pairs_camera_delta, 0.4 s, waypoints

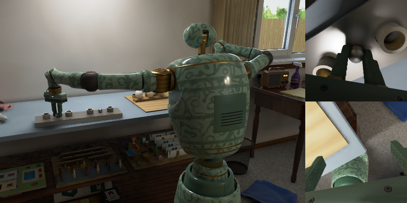R 447 -162 1816, -2 96 28, 100 -1 9, 110. L -514 70 1437, -1 96 29, -93 -11 35, 24. Base. Camera 522, 1 -96 -28

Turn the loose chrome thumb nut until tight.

R: position x=+0 y=+0 z=+0 grip=+1 | L: position x=+0 y=+1 z=+0 rotation rx=-0.5 ry=+53.2 rz=+16.1 grip=-24 | base forward=+0 left=+0 turn_left=+0.0
